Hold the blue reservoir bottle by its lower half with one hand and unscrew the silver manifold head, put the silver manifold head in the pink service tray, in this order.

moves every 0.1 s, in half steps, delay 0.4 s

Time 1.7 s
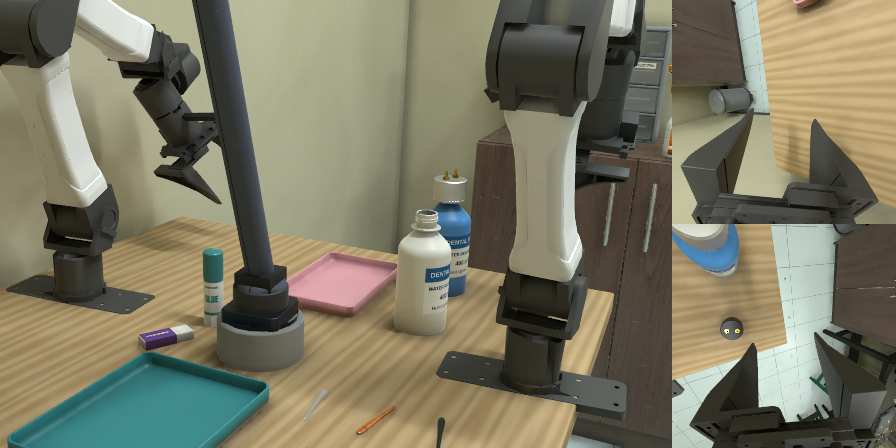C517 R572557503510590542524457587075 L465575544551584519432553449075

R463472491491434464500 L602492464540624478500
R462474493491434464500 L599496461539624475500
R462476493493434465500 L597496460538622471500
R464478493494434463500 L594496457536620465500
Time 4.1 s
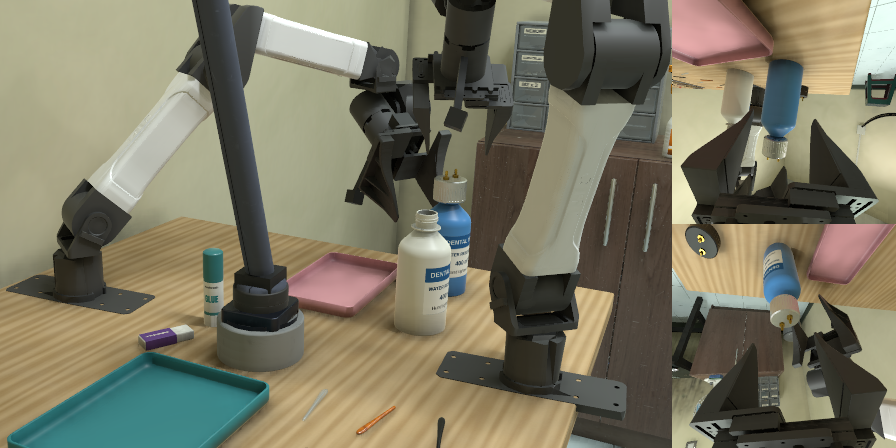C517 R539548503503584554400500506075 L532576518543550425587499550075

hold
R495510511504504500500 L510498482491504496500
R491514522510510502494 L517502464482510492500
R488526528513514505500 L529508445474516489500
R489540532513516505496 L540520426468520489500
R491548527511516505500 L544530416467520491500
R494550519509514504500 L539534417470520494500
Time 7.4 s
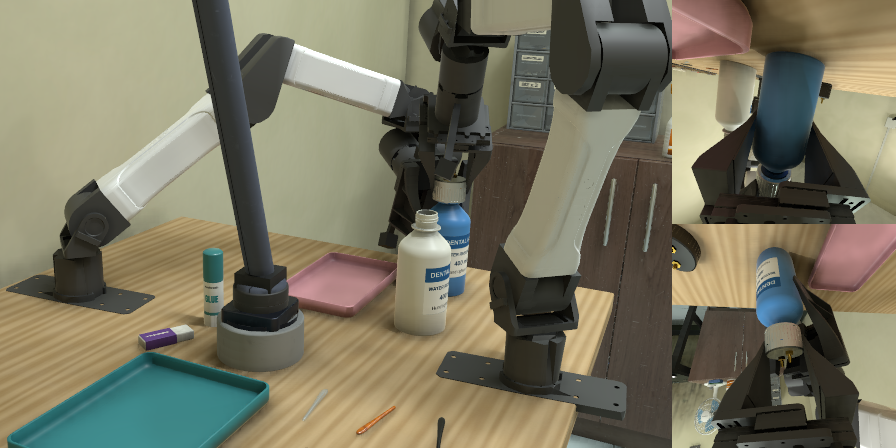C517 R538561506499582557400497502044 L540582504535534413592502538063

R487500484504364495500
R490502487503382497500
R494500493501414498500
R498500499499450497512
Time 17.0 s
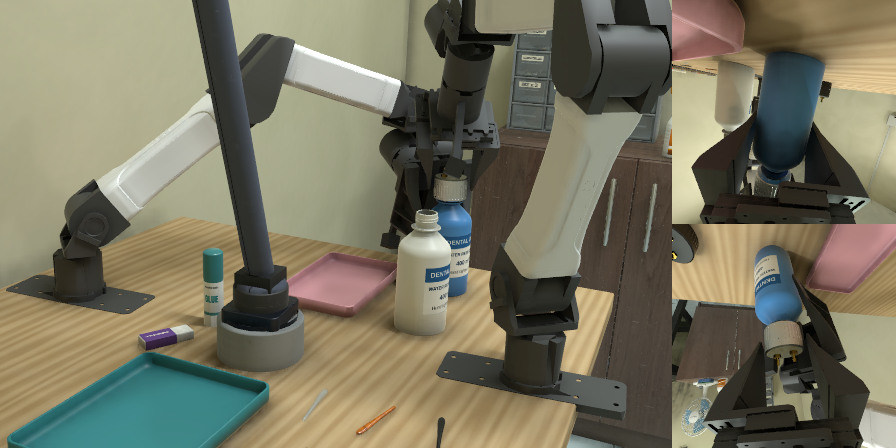C517 R538561506502581558400496508056 L540582503536533413593501538063

R478496500511350494500
R474492495513328495500
R473490491512320496500
R476490485512324496500
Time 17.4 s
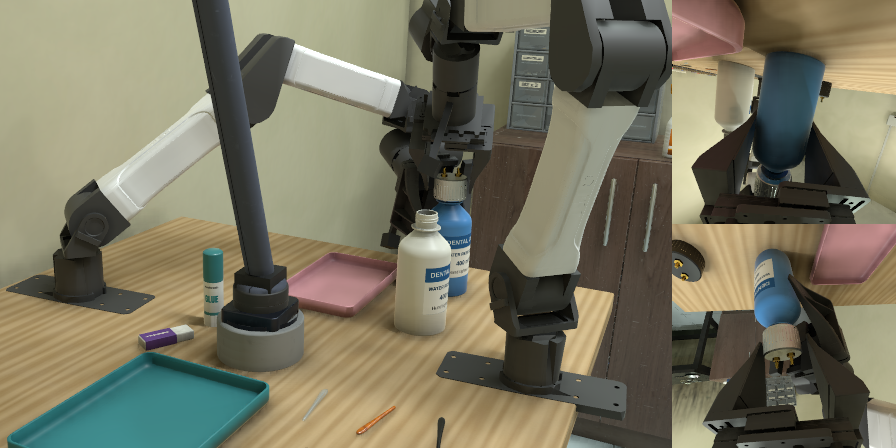C517 R538561506508583556402498518050 L540582503536533413593501538063

R478492484510332498500
R482492486507352499500
R487492490504378502500
R493492497502418501500
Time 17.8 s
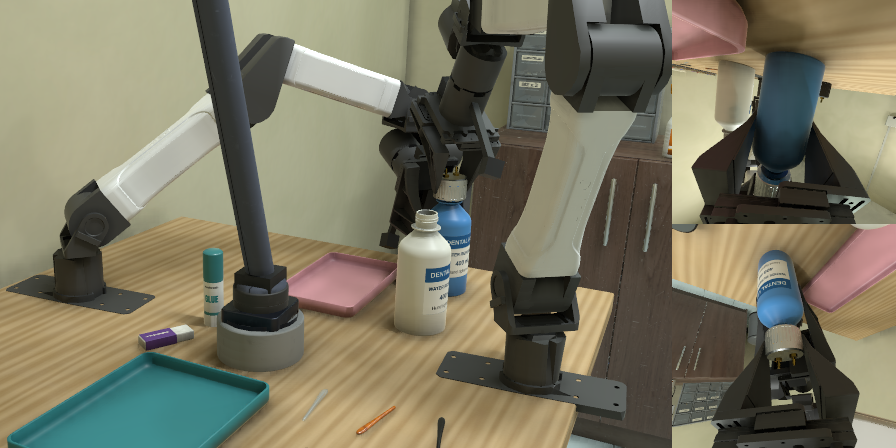C517 R538561506475582551412502453044 L540582503536533413592501538063

R497492503499462502512
R501494509499514502500
R505496513499560502500
R508494518500608506500
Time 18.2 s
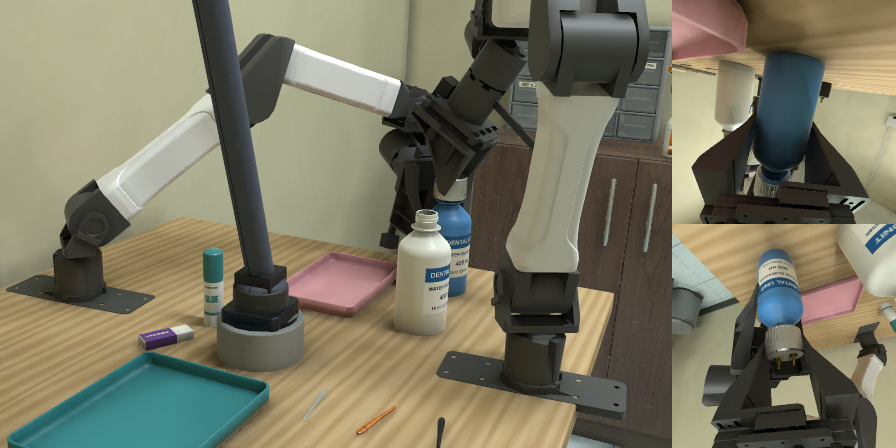C517 R538562506453583528455505411044 L540582503536533413592501538063

R511492520504648512500
R511490515505670515500
R513488516508682516500
R515490515510680517500
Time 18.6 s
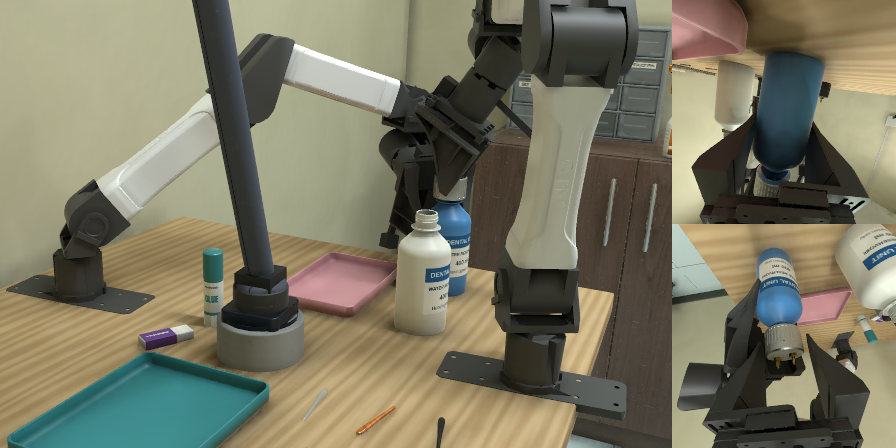C517 R538562506451583524460503409056 L540582504536533413592501538063

R517494511509672515500
R517494507507652509500
R511492505504626506500
R506492502501582503500
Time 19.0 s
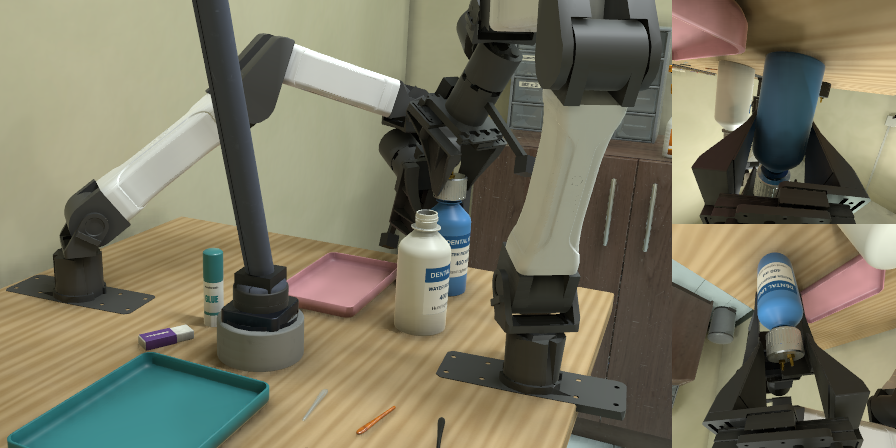C517 R538561505471583547416501446056 L540582504536533413592501538063

R499494502497536501479
R493496501498484499500
R487498499501436498500
R478498500504386495500
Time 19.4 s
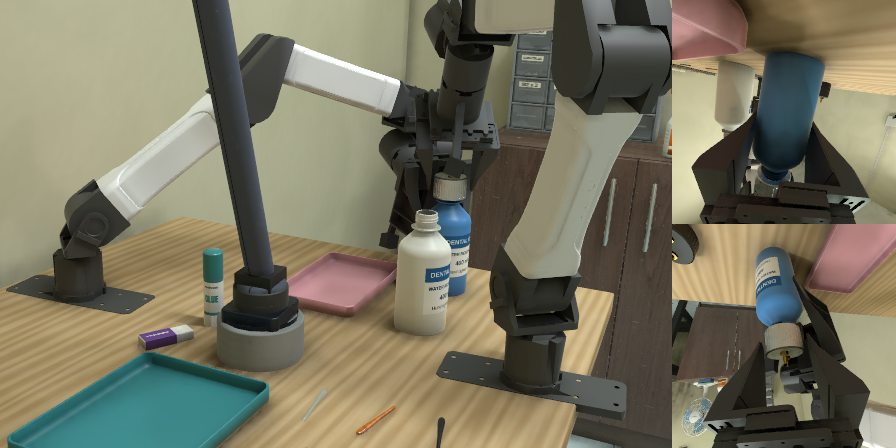C517 R538561506502582558400497508056 L540582504536533413592501538063

R474496495508346492500
R473496491510326491500
R475494487509318493500
R477494482511322494500
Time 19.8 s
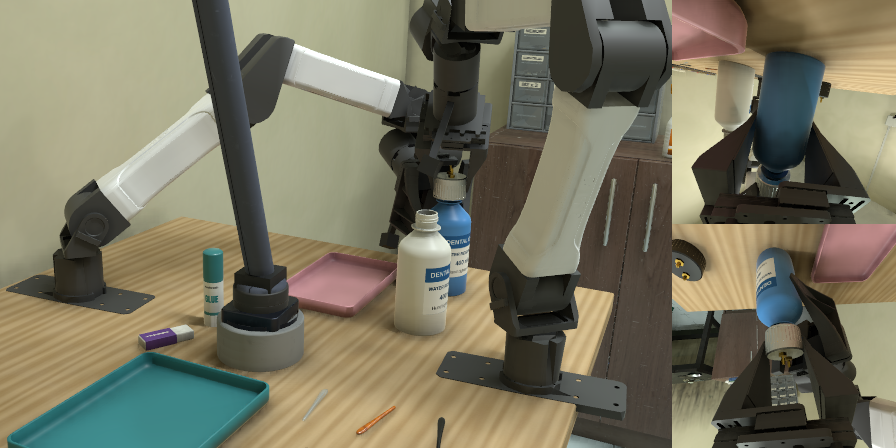C517 R538561506509582556402497520044 L540582503536533413592501538063

R480494481510332498500
R485494485507350499500
R488496488504376500500
R492496492502412501500
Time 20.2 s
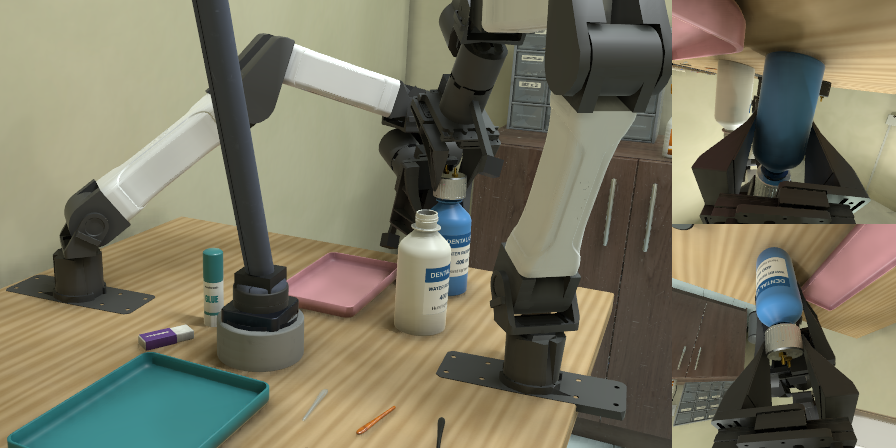C517 R538561506474582551411502454044 L540582503536533413592500538063

R496496498502448501500
hold
R496494500501486503500
hold
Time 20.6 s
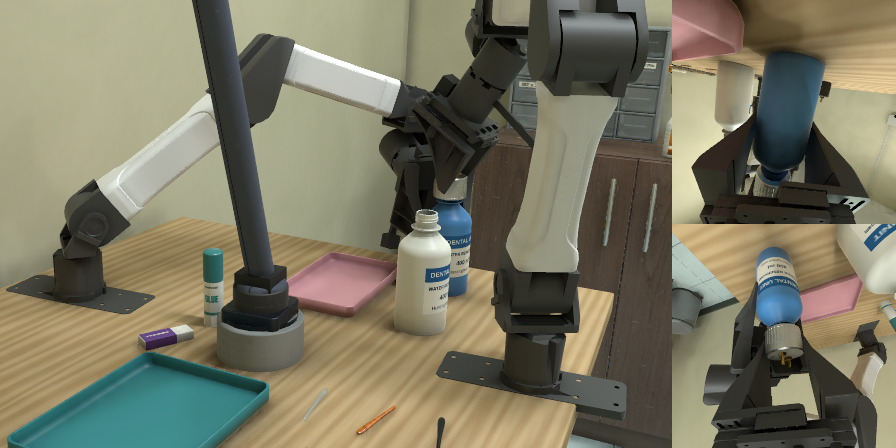C517 R538561506452583528454504411044 L540582503536533413592500538063

hold
R501496509499530502512
R506498518499570502500
R508496523500616506500
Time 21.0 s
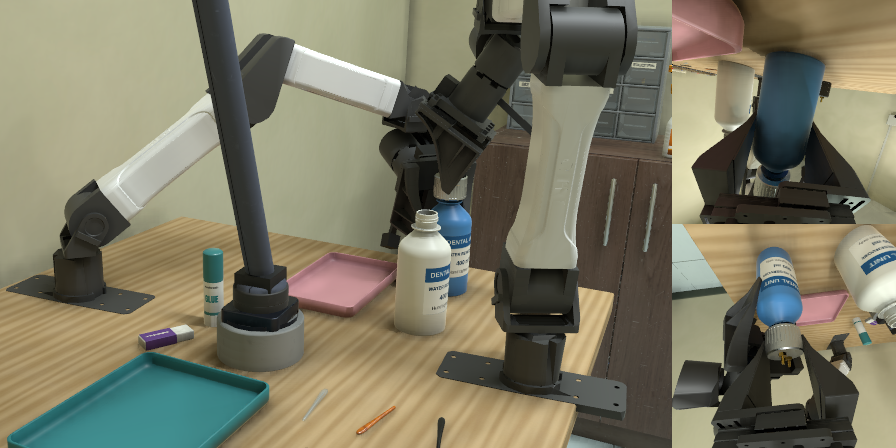C517 R538561505449583522467504406044 L540582503536533413592500538063

R512494522504654512500
R511488520506674516500
R514486519510682517500
R515488517510680517500
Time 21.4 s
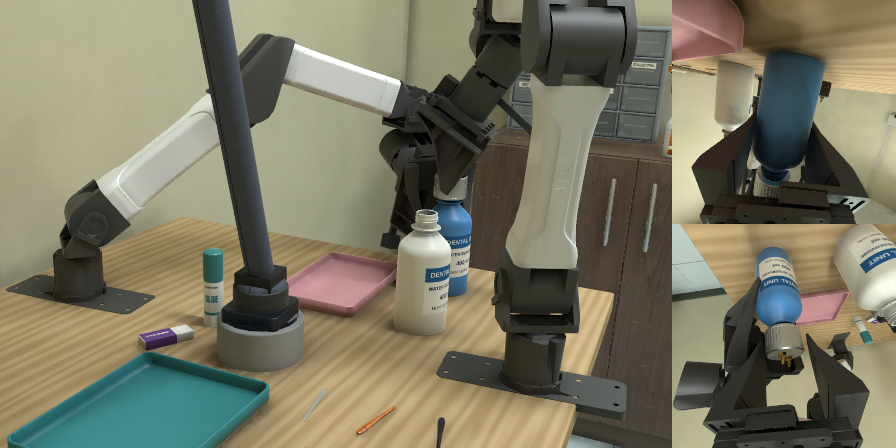C517 R538561506451584525458503409056 L540582503536533413592500538063

R514494512509672515500
R514494508506652511500
R511494505504626506500
R506494502499582502500
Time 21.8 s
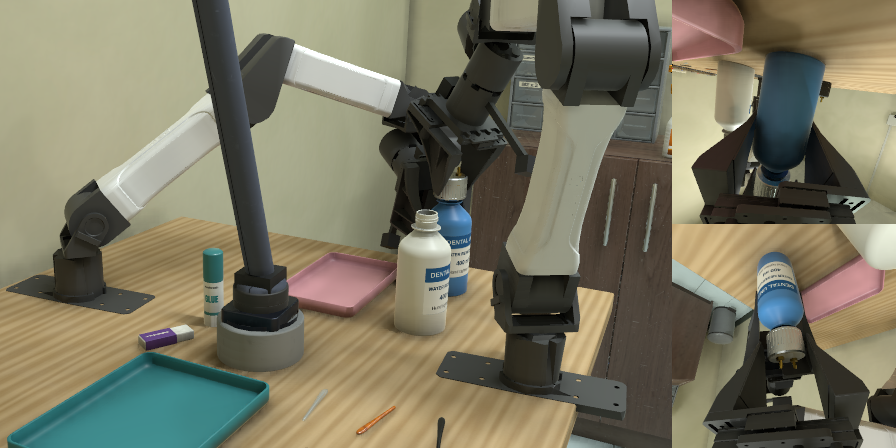C517 R538561505471583547416501446056 L540582503536533413592500538063

R499496502496538498479
R490496502499484497500
R485500500501436498500
R478498500504386495500
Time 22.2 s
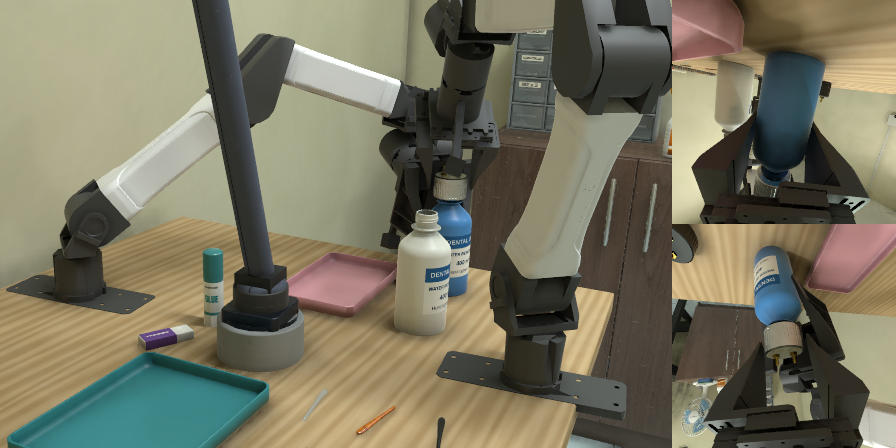C517 R538561506504582558401496513056 L540582503536533413592500538063

R475498498509346493500
R473496491511324494500
R475494487511318494500
R477494482510322496500
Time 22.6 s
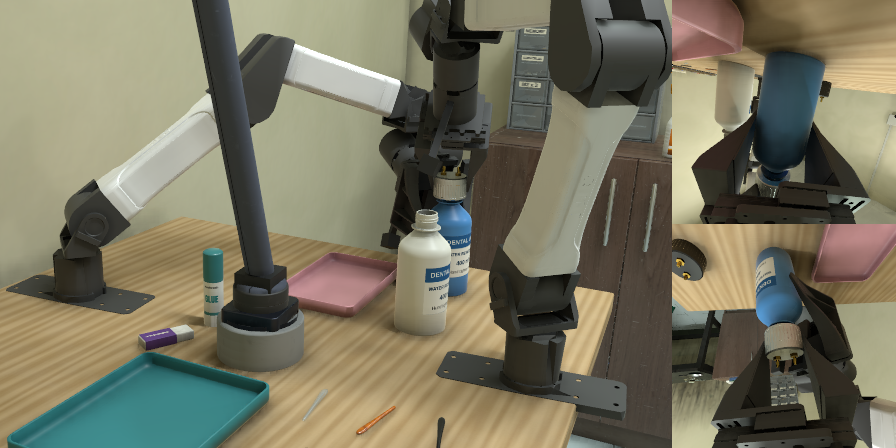C517 R538561506509582556402498520044 L540582503536533413593500538063

R482494482508332497500
R486494486505352498500
R491496490504378500500
R495494496502420501500
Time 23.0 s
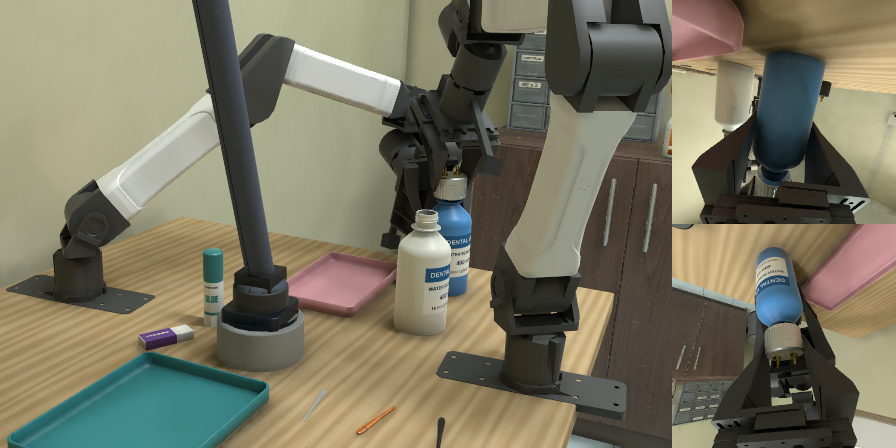C517 R538561506479582553408501461044 L540582503536533413593500538063

R500494504500464500512
R504496510500514500500
R508498516500560500500
R510494522500608504500
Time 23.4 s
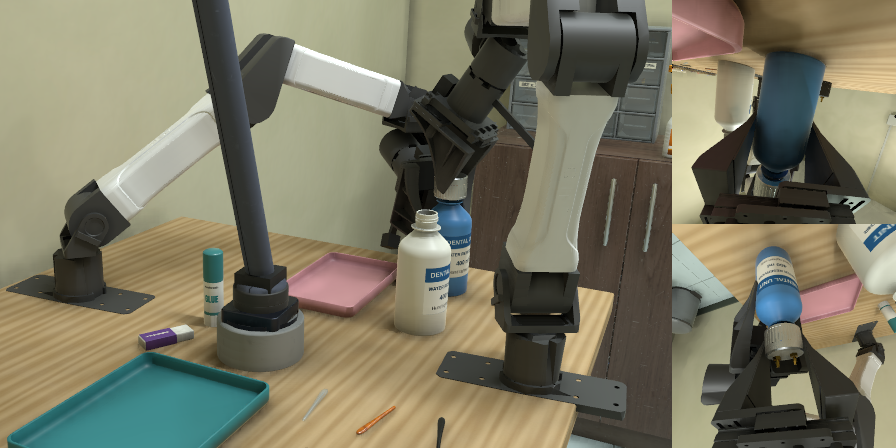C517 R538561506453583531450504413044 L540582503536533413592501538063

R512492522502646510500
R511490515505670513500
R511488515508680516500
R514490514510680517500
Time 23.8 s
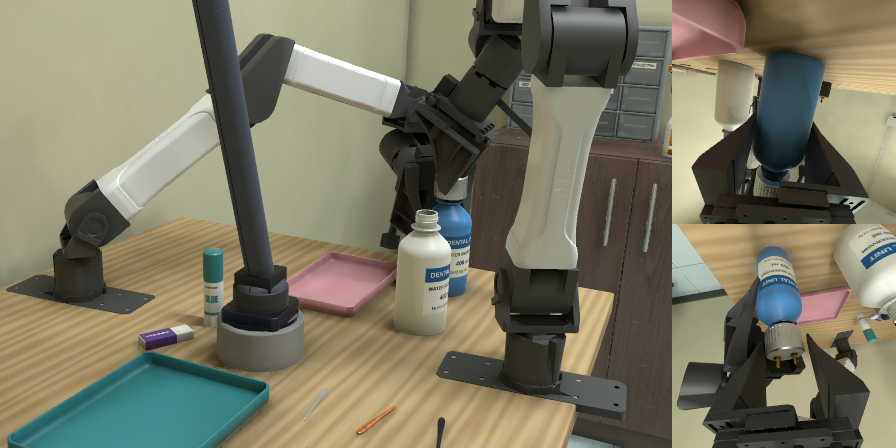C517 R538561506452583526456503410056 L540582503536533413592501538063

R517494511509672515500
R516494509509652510500
R511494505504626506500
R506496502501582503500
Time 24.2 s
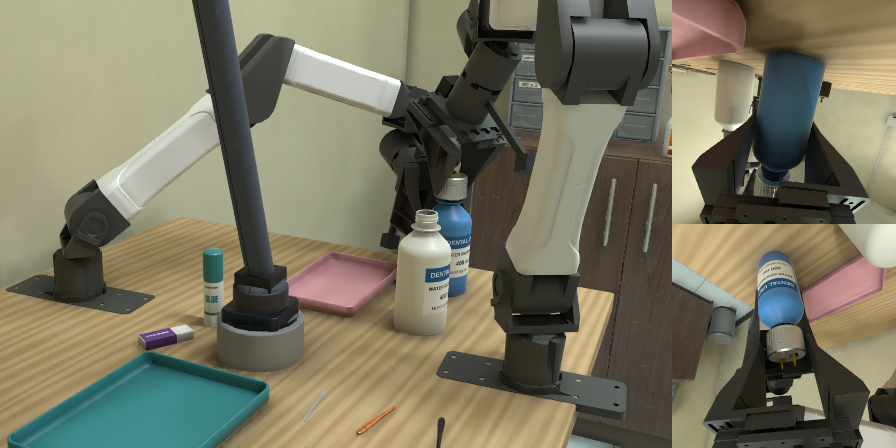C517 R538561505471583547416501446056 L540582503536533413592501538063

R499496502496538500479
R492496503498484499500
R487498501501436498500
R478496500504386495500
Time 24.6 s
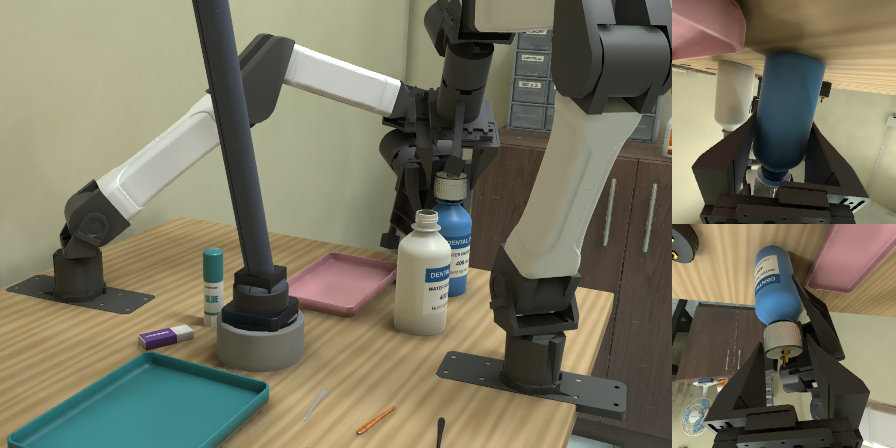C517 R538560506505582558401496513056 L540582503536533413592501538063

R473496497509346493500
R473494491511324494500
R473492487511318494500
R476492484510322496500
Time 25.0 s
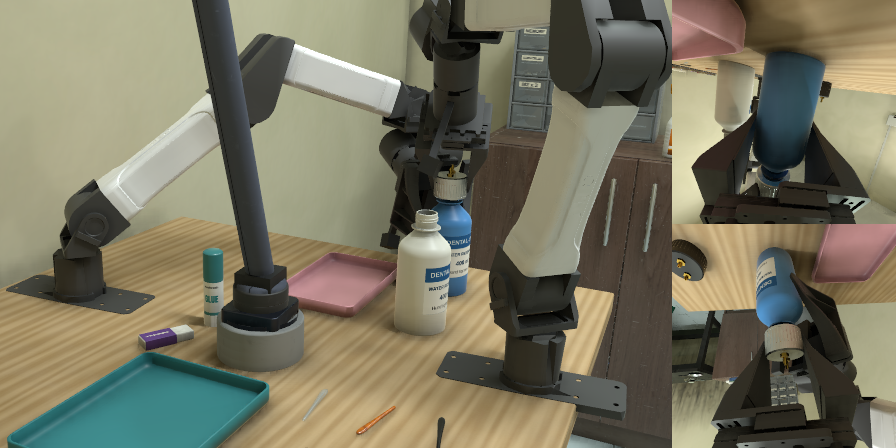C517 R538561506507582556401498516044 L540582503536533413592501538063

R480492481510332498500
R485492485507352499500
R489492489504376500500
R495492496502414501500
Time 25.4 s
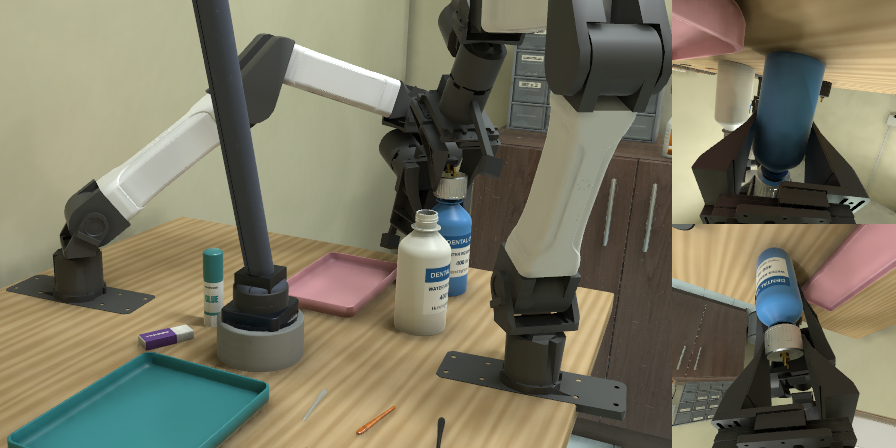C517 R538561506479582553408501461044 L540582503536533413592501538063

R498492499502450501500
R499490502501474503500
hold
hold
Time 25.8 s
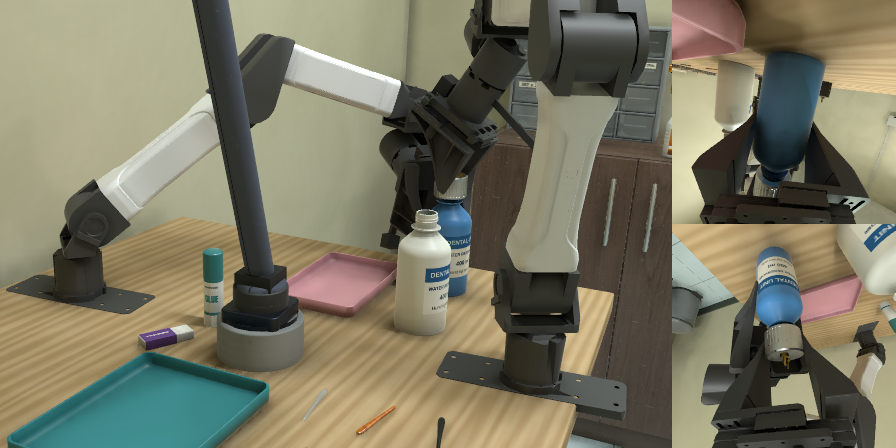C517 R538561506452583528455504411044 L540582503536533413592501538063

R502494510499532502512
R506496516499572502500
R510492522500620506500
R511490524504656512500
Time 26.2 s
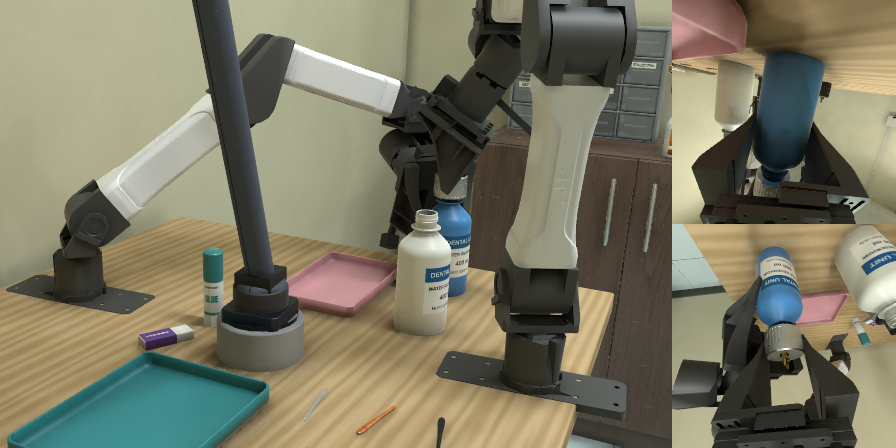C517 R538562506449583521468505405044 L540582503536533413592501538063

R512486518505676515500
R514486519508684516500
R515490515510682517500
R517496511509674515500
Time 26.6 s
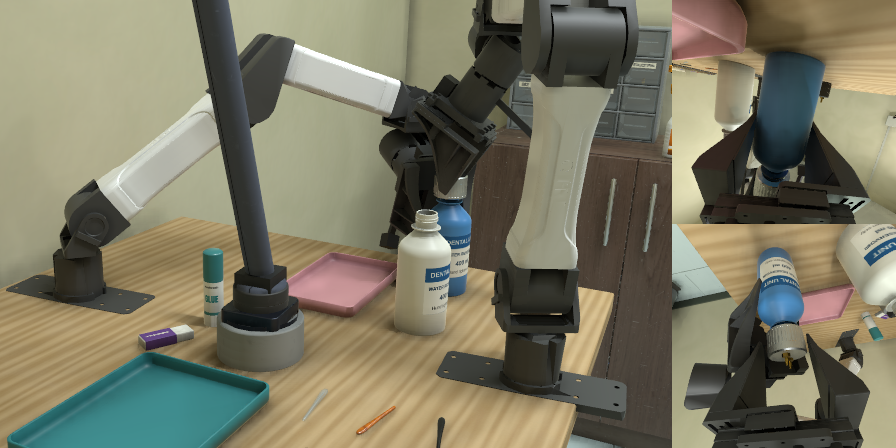C517 R538562506453584527453503412056 L540582503536533413592501538063

R515496506506652511500
R511492505504626506500
R506494502501582503500
R499494502496538498479
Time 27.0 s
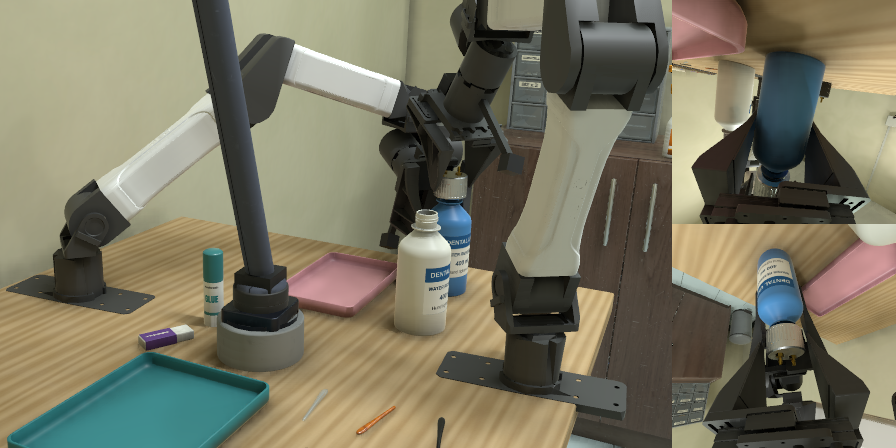C517 R538560506483582554405500470056 L540582503536533413592501538063

R493496501499484497500
R483498499501436498500
R478498500504386495500
R473498497509346493500
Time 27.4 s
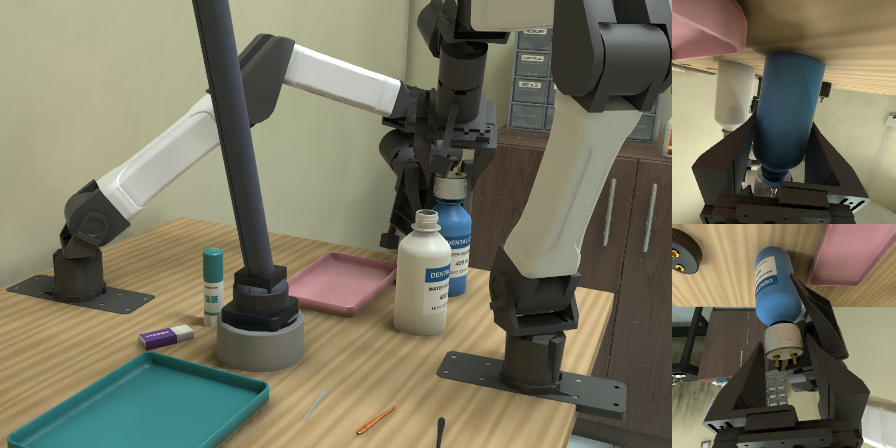C517 R538560506509582556402496520054 L540582503536533413592501538063

R473496493511326494500
R474494489511318494500
R478494484510322496500
R481494483508332497500
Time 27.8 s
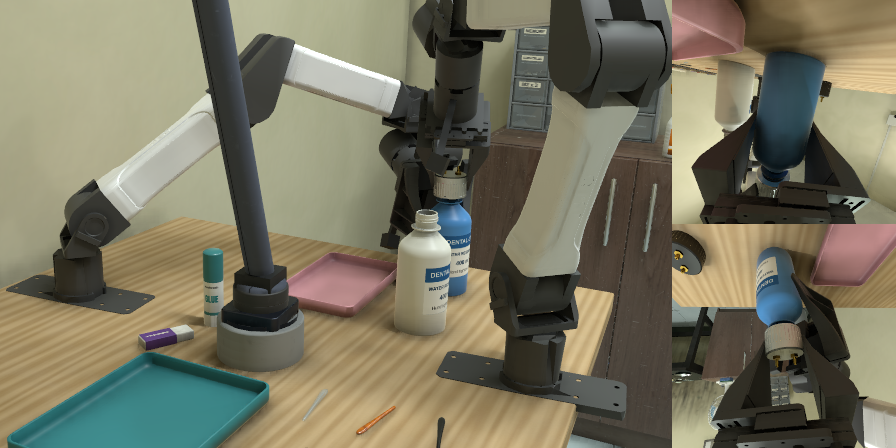C517 R538560506505582556401498510044 L540582503536533413592501538063

R486496486505352498500
R489496489503376499500
R495494491500414500500
R498492495500450500500
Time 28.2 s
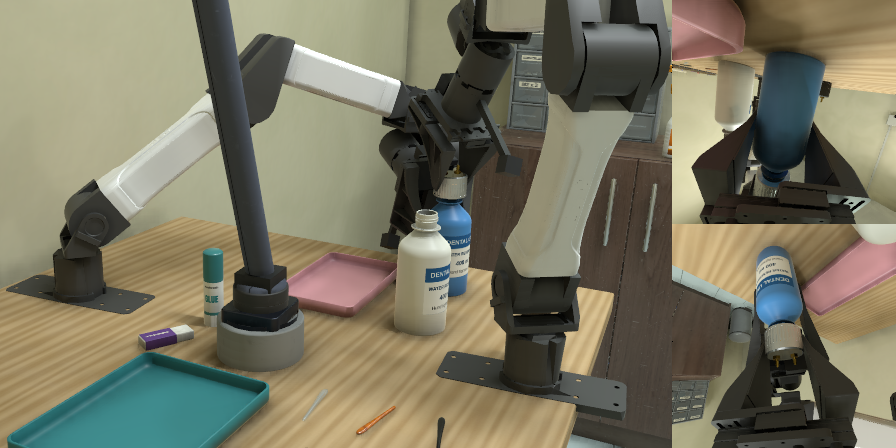C517 R538560506467582547421503439044 L540582503536533413592501538063

R500482496499476502500
R501472498499494502500
R501472503
R500478504501502503500
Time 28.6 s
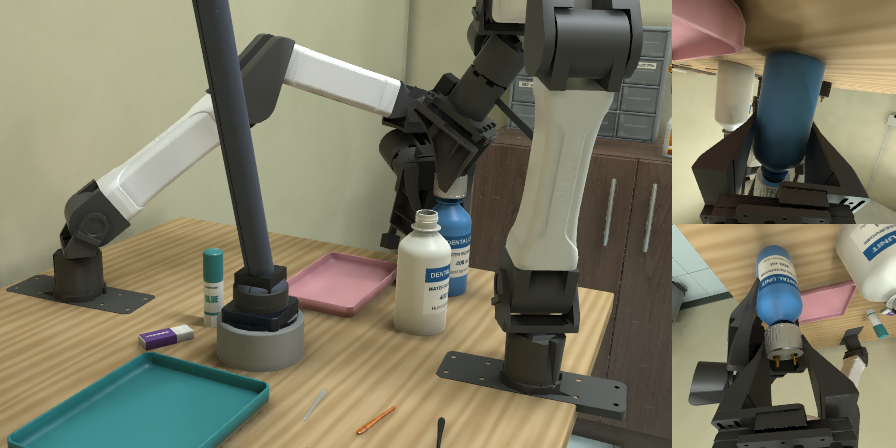C517 R538561506450583524462504407044 L540582503536533413592501538063

hold
hold
R496476494495502502500
R493460486490502502500 L501512503
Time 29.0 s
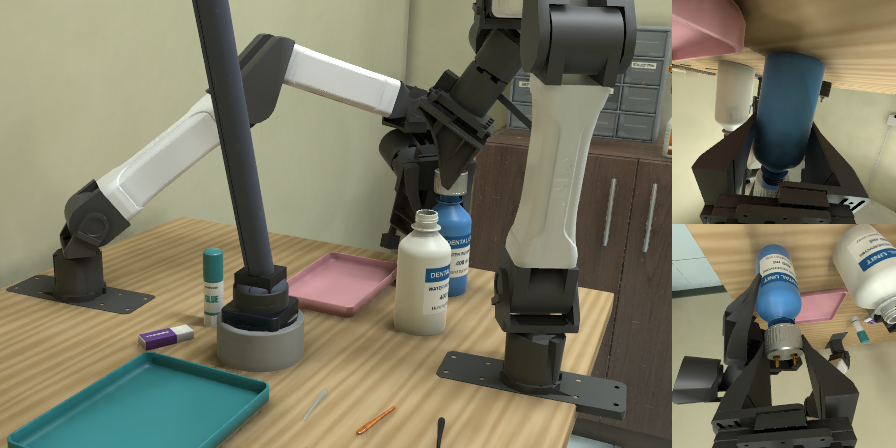C517 R538559506449583521468504405044 L540582503536533413592501538063

R490444487489502500500
R490438494494504498500
R488446497
R486460496497504497500 L501512503502500501512
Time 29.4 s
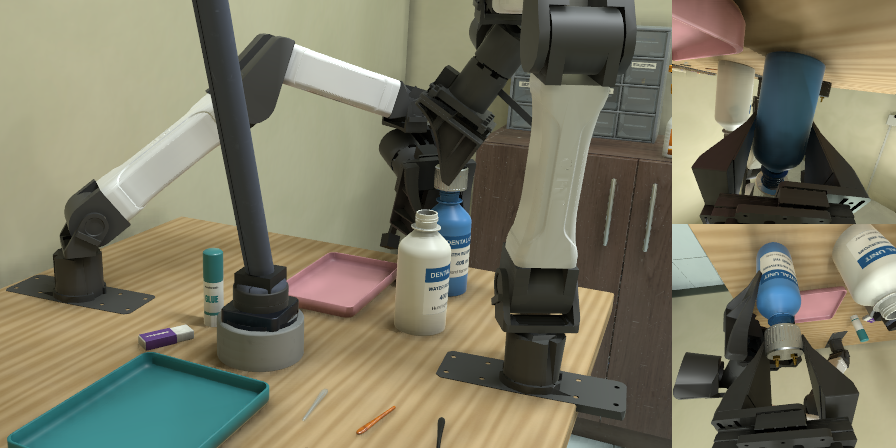C517 R538558505449584521468503405044 L540582503536533413592501538063

R488474497
R491482501497504497500 L501512509505498504500
R493486501497506497500 L501500533512490507500
R495488502495508496500 L502484562521476511500
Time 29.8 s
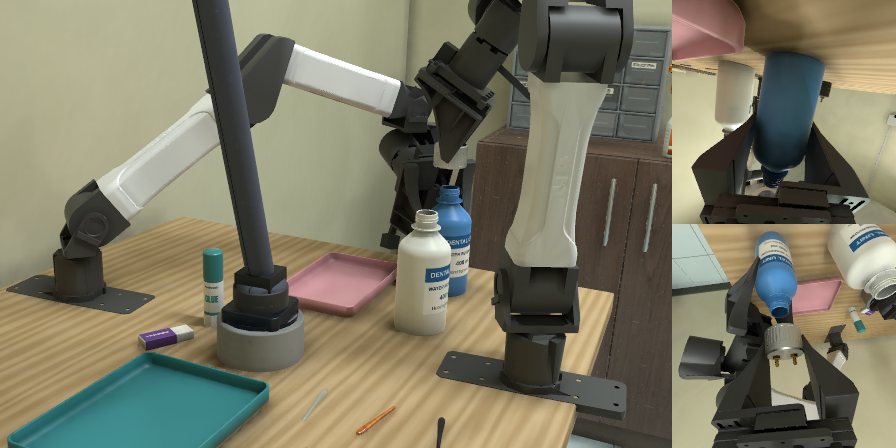C517 R536550505449583521467504406044 L540582503536533413592501538067

R497490503495510496500 L495450600528452521500
R497490501494514493500 L484410632533426529500
R497490501490522492500 L466370653536406533500
R494488504489532489500 L455344659536394533500
